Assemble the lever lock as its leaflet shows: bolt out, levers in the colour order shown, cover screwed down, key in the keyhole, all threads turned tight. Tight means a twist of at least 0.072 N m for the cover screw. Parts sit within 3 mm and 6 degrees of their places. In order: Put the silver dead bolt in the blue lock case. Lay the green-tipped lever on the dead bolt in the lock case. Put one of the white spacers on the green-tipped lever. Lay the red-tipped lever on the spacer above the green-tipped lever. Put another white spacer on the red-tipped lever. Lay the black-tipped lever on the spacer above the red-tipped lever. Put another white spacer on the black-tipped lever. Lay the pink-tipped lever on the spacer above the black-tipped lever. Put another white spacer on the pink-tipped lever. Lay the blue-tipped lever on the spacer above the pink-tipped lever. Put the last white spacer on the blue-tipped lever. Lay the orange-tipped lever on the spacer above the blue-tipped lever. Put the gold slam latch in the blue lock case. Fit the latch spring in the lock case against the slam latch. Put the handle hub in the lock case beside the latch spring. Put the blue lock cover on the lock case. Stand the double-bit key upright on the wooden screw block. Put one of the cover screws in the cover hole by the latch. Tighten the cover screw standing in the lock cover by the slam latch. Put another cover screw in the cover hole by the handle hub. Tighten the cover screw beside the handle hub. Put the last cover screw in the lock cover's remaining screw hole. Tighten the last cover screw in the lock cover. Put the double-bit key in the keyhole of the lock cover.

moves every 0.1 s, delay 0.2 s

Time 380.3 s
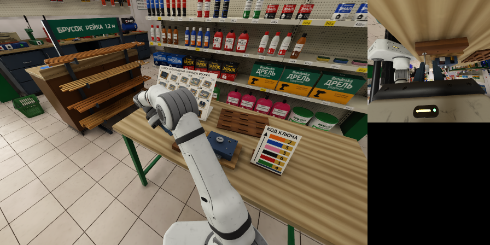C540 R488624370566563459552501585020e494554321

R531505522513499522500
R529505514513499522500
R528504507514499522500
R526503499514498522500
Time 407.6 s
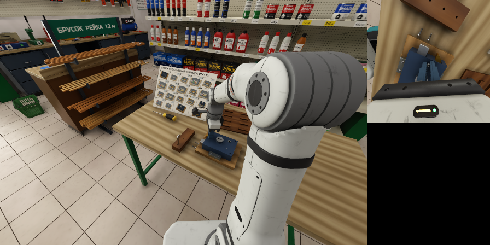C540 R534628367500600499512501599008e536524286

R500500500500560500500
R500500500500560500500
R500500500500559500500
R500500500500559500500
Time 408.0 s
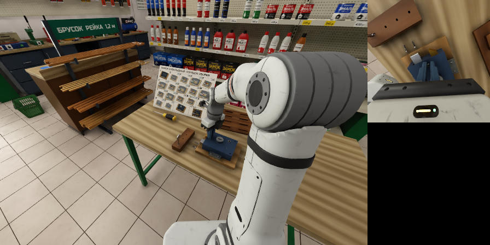C540 R534628367500600499585500553008e536524286

R500500500500560500500
R500500500500560500500
R500500500500560500500
R500500500500560500500
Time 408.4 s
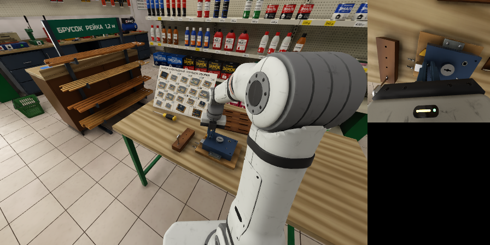C540 R534628367500600499595500468008e535524286

R500500500500560500500
R500500500501560500500
R500500500501560500500
R500500500500559500500
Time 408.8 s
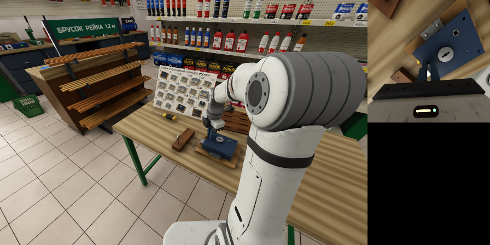C540 R534628367500600499534499406008e535524286

R500500500500559500500
R500500500500560500500
R500500500500560500500
R500500500500556500500
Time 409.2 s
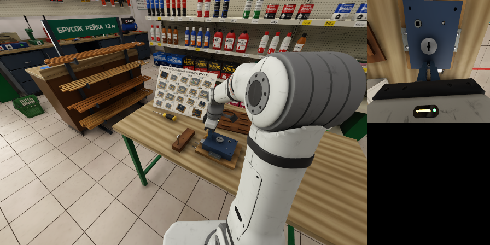C540 R534629367500600499449499414008e535524286

R500500500501535500500
R500500500501513500500
hold
hold
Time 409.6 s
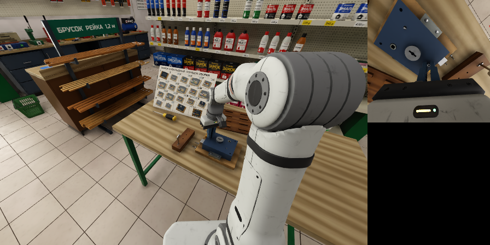C540 R534629367500600499404500472008e536524286

R500500500500499500510
R500500500500494500507
R500500500500474500500
R500500499500454500500
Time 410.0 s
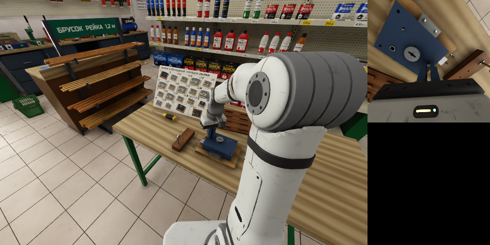C540 R534629367500600500404500473009e536524286

R500500499500444500500
R500499500500441500500
R500500500500440500500
R500500500500440500500
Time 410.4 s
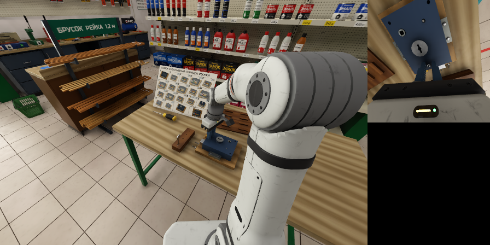C540 R534629367500600500434500425015e536524286

R500500500500440499500
R500500500500440499500
R500500500499441500500
R500500500499441500500
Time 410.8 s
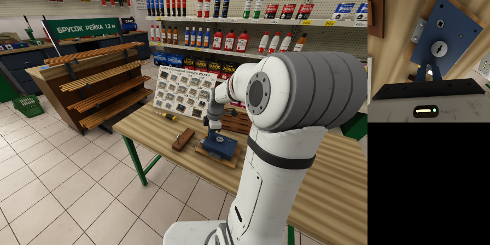C540 R534629367500600500517500401015e535524286

R500500500500440500500
R500499500500440500500
R500499500500440500500
R500500500500440500500
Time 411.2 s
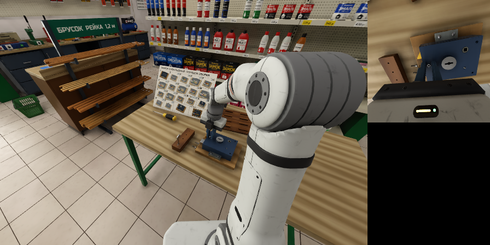C540 R534629367500600499587500451015e536524286

R500500500500440500500
R500500500500440500500
R500500500500440500500
R500500500500441500500
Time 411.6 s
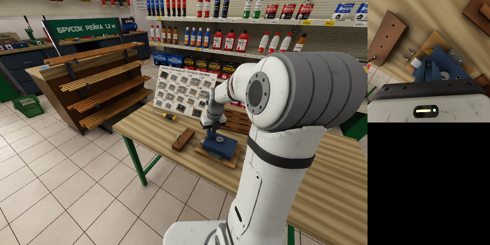C540 R534629367500600499593501537015e536524286

R500499500500441500500
R500500500500440500500
R500500500501440500500
R500500500501440500500
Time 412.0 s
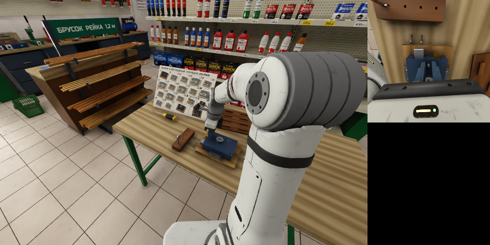C540 R534629367500600499530501595015e536524286

R500499499500440499500
R500500500500440499500
R500500500500440500500
R501500500500445500485
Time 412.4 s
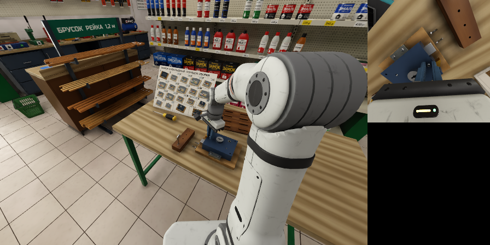C540 R534629367500600499444501583015e535524286

R500499500500466500500
R500500500500493500500
R500500500500523500500
R500500500500546500500
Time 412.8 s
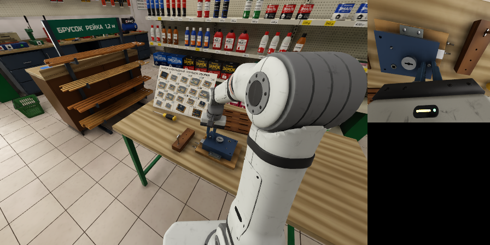C540 R534629367500600499403500524013e535524286

R500500500500557500500
R500500500500559500500
R500500500500560500500
R500500500500560500500
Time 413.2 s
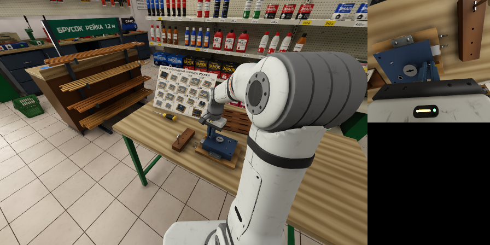C540 R534628367500600499430501571008e536524286

R500500500500560500500
R500500500500560500500
R500500500500560500500
R500500500500560500500
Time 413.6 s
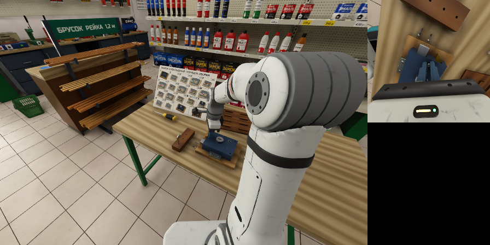C540 R534629367500600499512501599008e535524286

R500500500500559500500
R500500500500559500500
R500500500501560500500
R500500500501560500500
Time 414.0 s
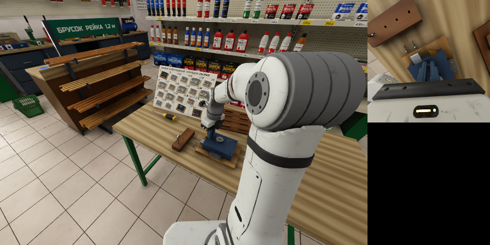C540 R534629367500600499585500553008e535524286

R500500500500560500500
R500500500500560501500
R500500500500560501500
R500500500500560500500
